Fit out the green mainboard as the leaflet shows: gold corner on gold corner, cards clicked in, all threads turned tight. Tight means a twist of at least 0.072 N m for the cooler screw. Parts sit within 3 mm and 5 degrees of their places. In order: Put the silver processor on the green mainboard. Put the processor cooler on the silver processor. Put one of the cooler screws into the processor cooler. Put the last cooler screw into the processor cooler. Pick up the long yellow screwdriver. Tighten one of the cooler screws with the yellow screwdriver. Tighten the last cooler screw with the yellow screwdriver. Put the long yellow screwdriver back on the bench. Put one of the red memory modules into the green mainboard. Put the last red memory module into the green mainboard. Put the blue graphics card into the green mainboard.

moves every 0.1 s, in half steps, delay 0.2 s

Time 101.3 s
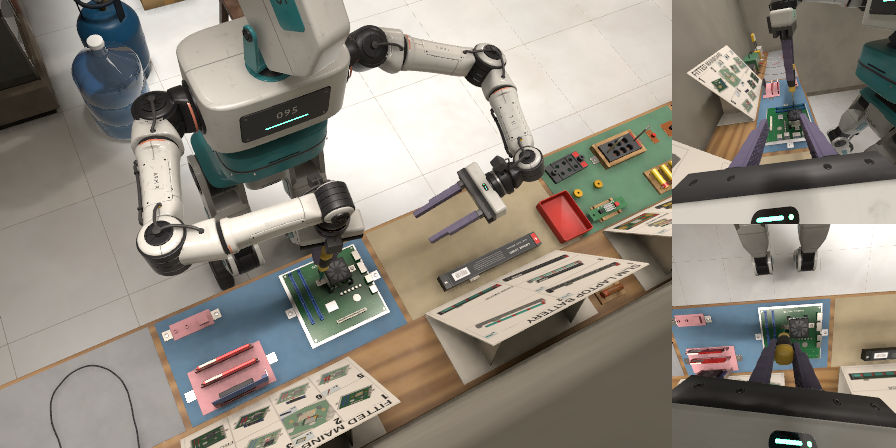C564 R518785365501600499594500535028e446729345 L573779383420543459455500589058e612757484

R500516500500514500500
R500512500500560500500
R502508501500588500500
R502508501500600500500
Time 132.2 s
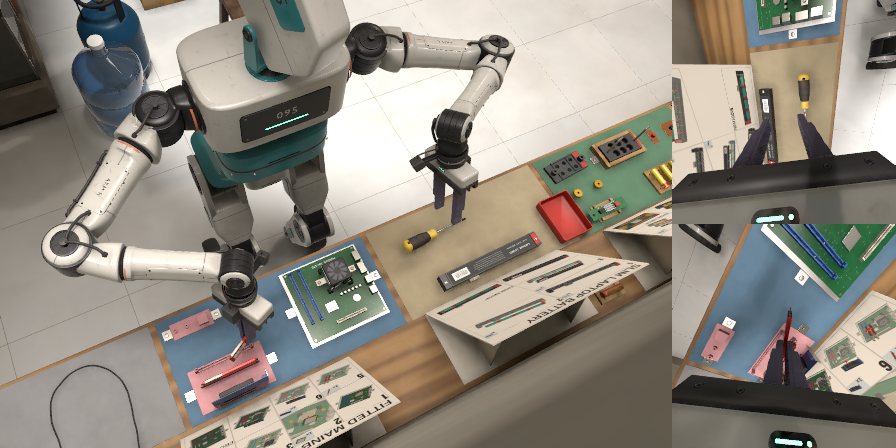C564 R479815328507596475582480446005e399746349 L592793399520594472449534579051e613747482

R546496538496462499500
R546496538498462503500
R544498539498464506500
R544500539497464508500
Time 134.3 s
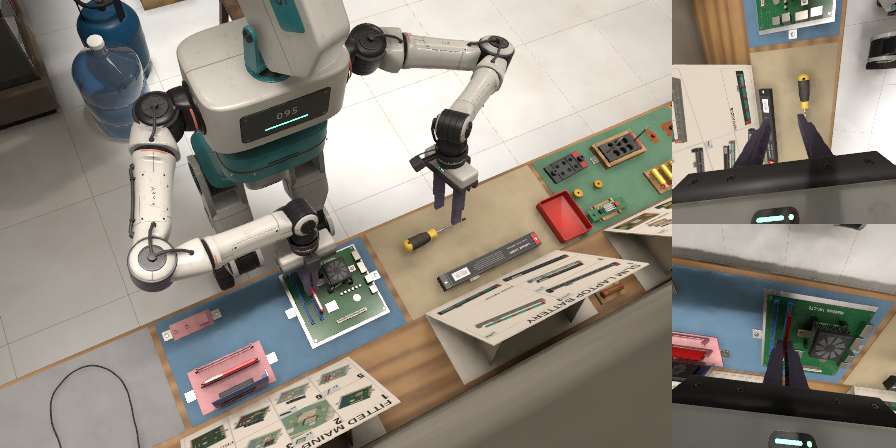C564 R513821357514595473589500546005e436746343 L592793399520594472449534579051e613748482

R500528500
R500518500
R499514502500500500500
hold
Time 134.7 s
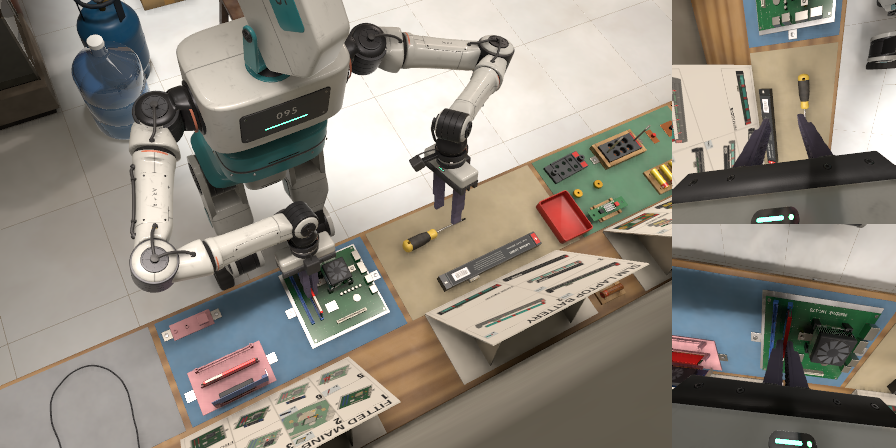C564 R513824357514595472589500545005e437748343 L592792399520594472449534579051e613748482

hold
R500518500
R500526500
R500532500
R499536502
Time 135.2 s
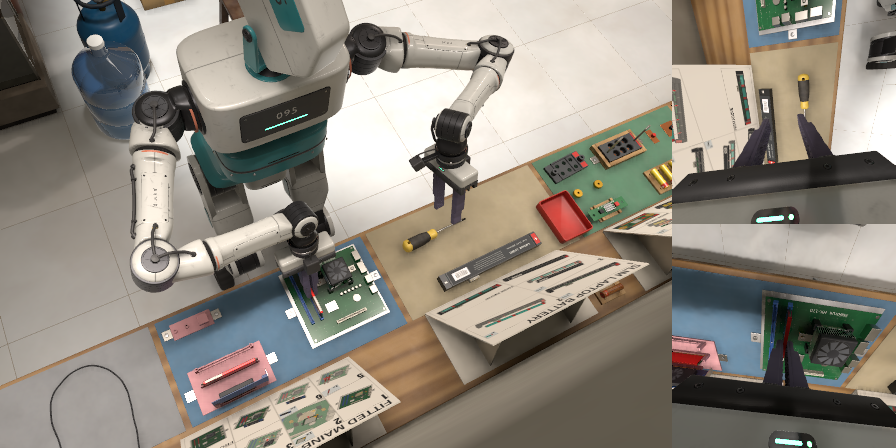C564 R513825357514595472589500545005e437749343 L592792399520594472449534579051e613748482

R499536502
hold
hold
R499510502
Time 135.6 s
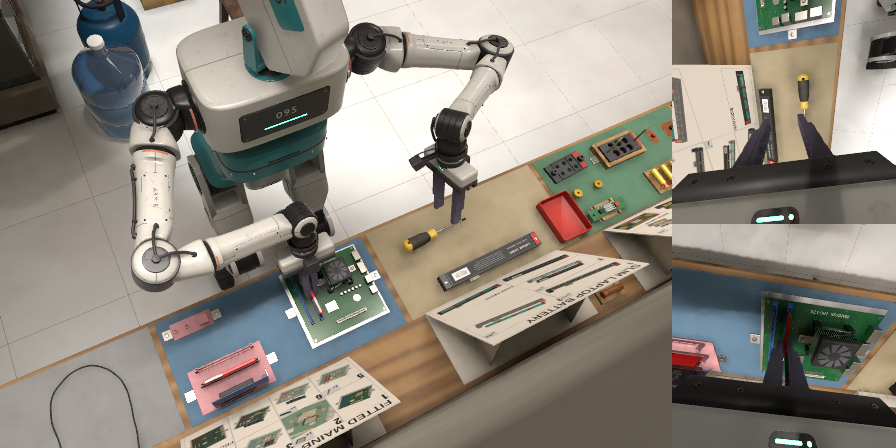C564 R513826357514595471589500545005e437749343 L592792399520594472449534579051e613748482

R499496502
R499492502
hold
hold
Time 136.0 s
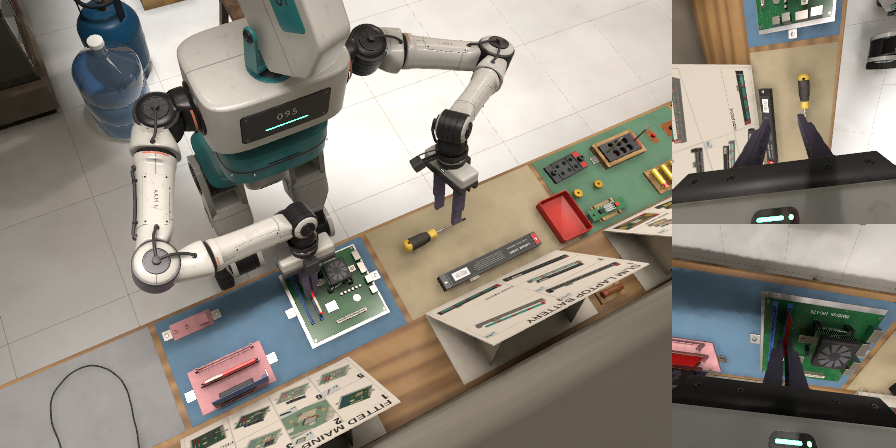C564 R513826357514595471589500545005e437749343 L592793399520594473449534579051e613748482

hold
R500494503
R500496500502500501510
R499498502502500501508
hold
R499500502
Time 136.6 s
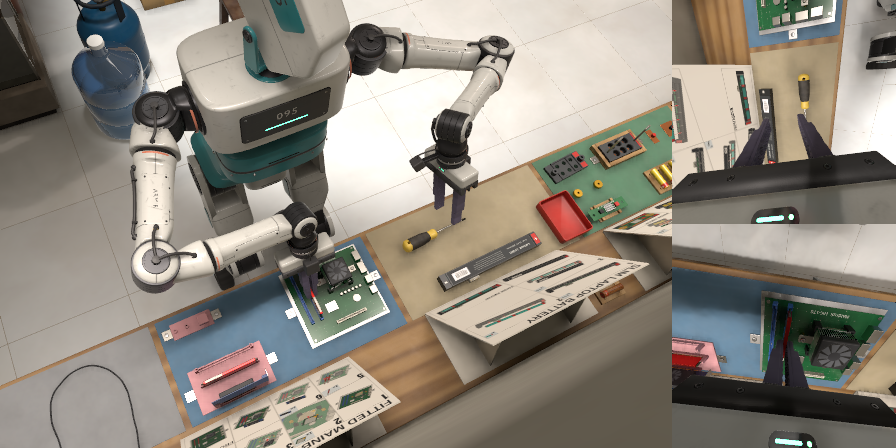C564 R513826357514595471589500545005e437749343 L592792399520594472449534579051e613748482

hold
hold
hold
hold
hold
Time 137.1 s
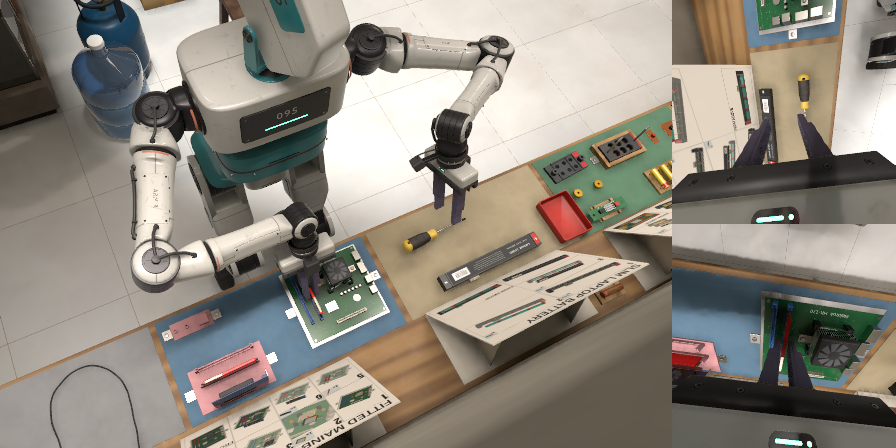C564 R513826357514595472589500545013e437749343 L592793399520594472449534579051e613748482

R500474500
R498450499502502501500
R490450490506514499500
R480462480509526494500
R471472469510532493500
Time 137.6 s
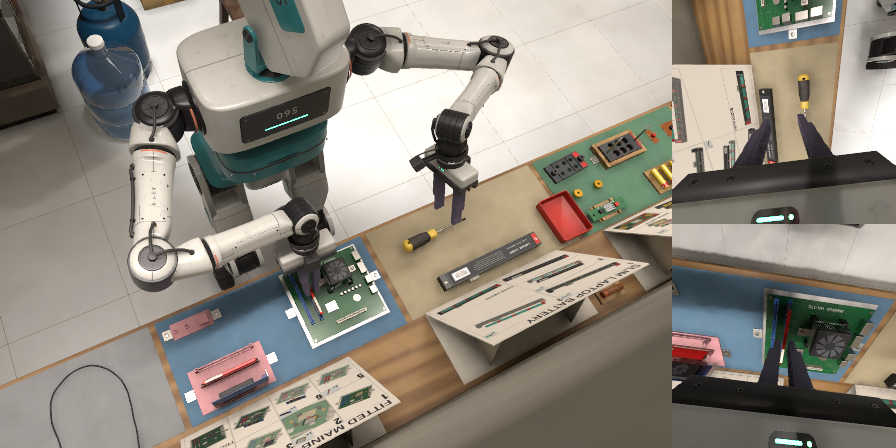C564 R512819357513595473590500543013e437746343 L592793399520594472449534579051e613748482

R466480461510534490500
R464486457509534487500
R464490457508534486503
R463490456505534486500
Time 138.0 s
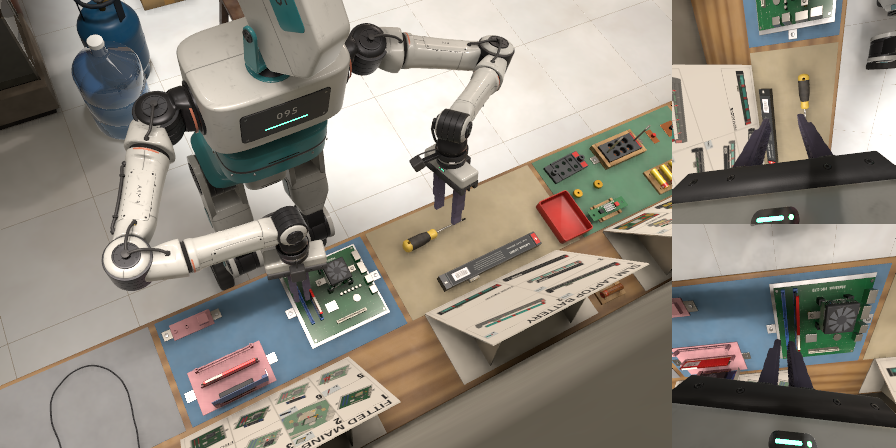C564 R506813350514596477598491519013e427744343 L592793399520594472449534579051e613748482

R463492456505534486504
R462494453504536488500
R462498453504538491500
R461498455503538492500
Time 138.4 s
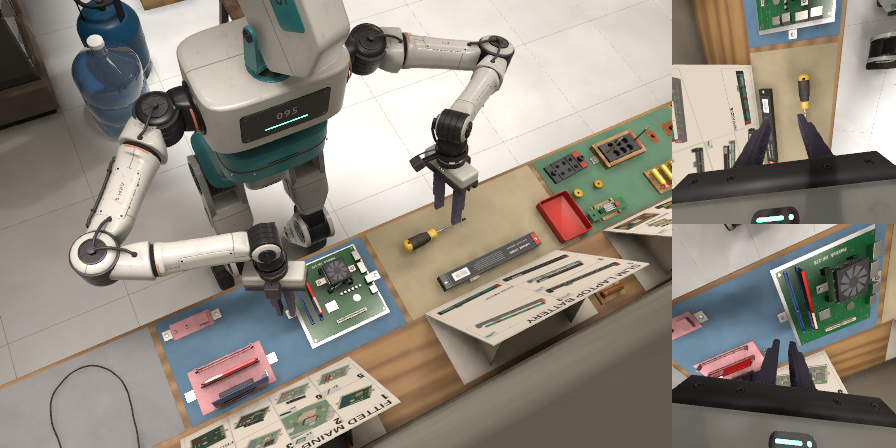C564 R497811340518596477598480492017e412745344 L592793399520594472449534579051e613748482

R459500454502536494500
R458502453503536500500
R458502455503536502504e489494505
R460502459505536506500e500490500
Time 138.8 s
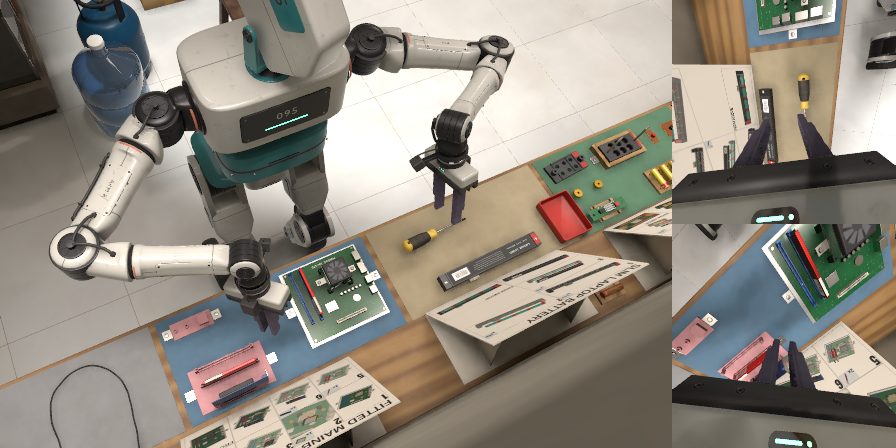C564 R489811329516595474590475464017e403746347 L592793399520594472449534579051e613748482

R461506462505536511500
R462508463505536513500
R463506466506534516500 L500500500
R463508469506532516500
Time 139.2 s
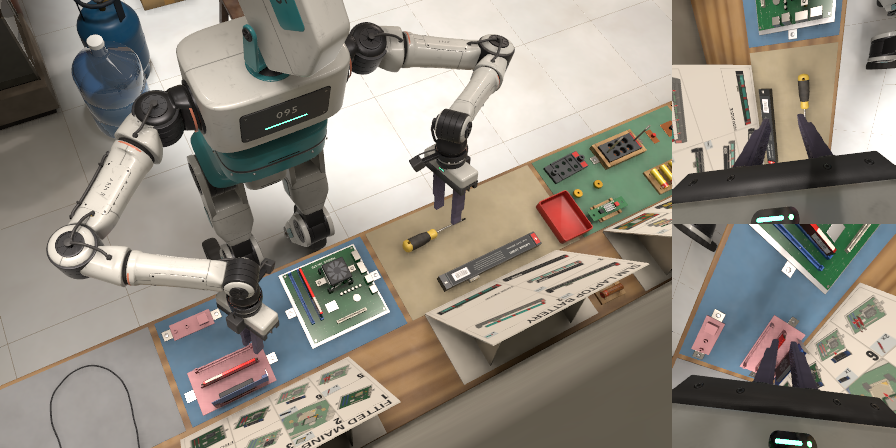C564 R480812320503597475578482440021e402745347 L592793399520594472449534579051e613747482

R465510470504534518500
R465514470503534520500
R468518472502532518500
R477520481502526514500
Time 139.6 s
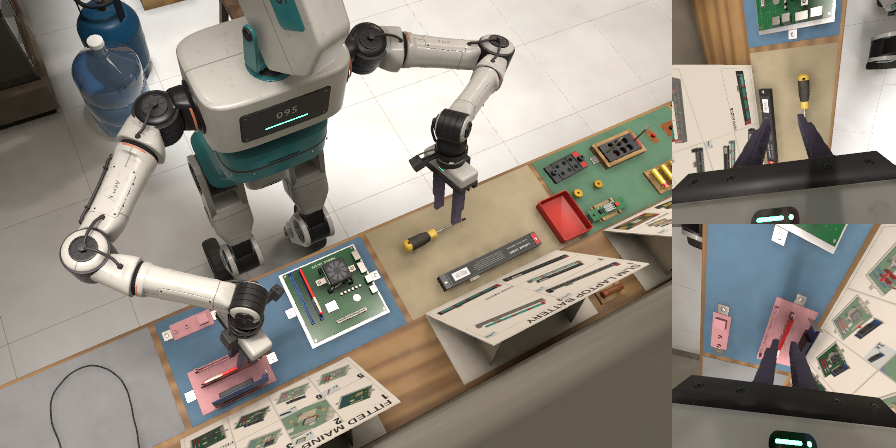C564 R472814313485597481561494421021e408744345 L592793399520594472449534579051e613747482

R485520490500518510500
R493512495498510506500
hold
R500500500
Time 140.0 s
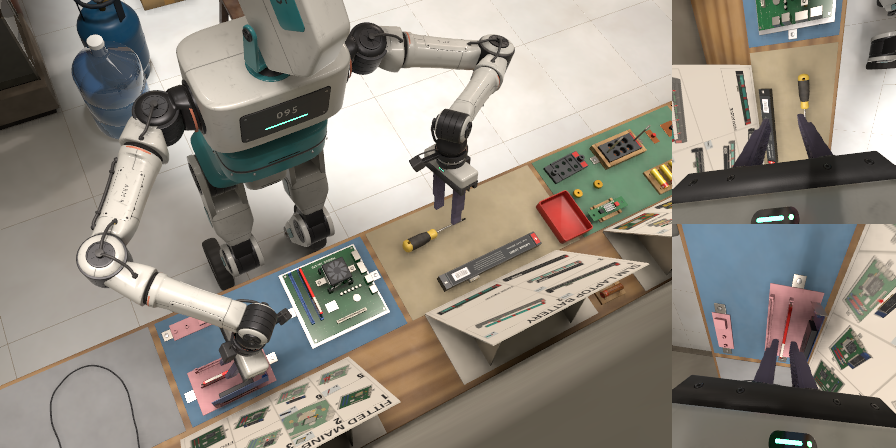C564 R467818309472595486546501411021e415746344 L592793399520594472449534579051e613747482

hold
R500502500
R500516500
R498534499
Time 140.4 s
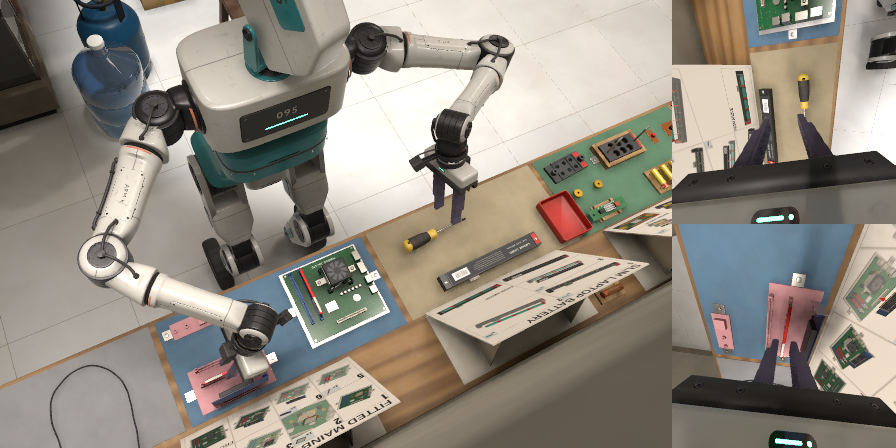C564 R467818309472595486545500411021e415746344 L592793399520594472449534579051e613747482

R500546500
R500548500
R500530500
R500510500
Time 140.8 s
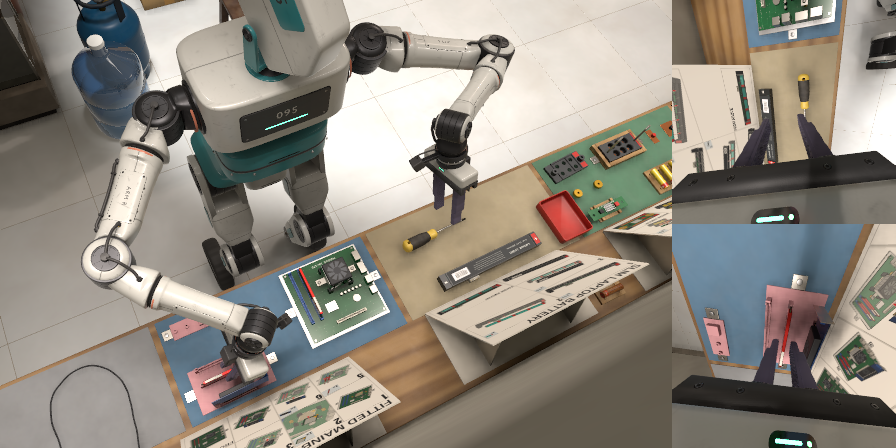C564 R467826309472595486545500411021e416749344 L592793399520594472449534579051e613747482

hold
R500500500501500498479
hold
R500500500500500500500
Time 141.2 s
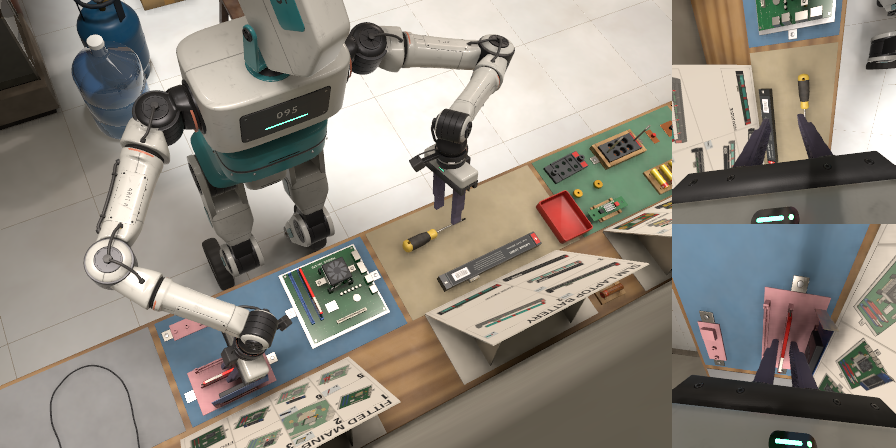C564 R467828309472595486546500411021e416751344 L592793399520594472449534579051e613747482

hold
R500500500
hold
hold
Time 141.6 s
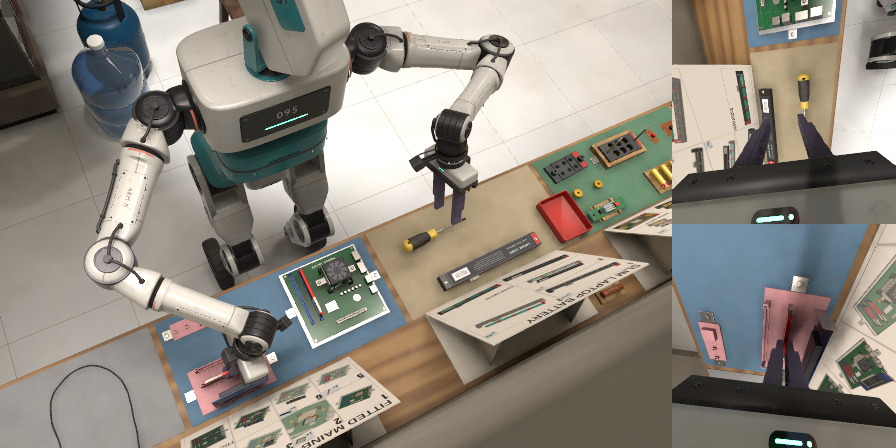C564 R467828309472595486545500411005e416751344 L592793399520594472449534579051e613747482

hold
R500478500
R500458500500498500500
R508456506499486494500
R516466512499474487500
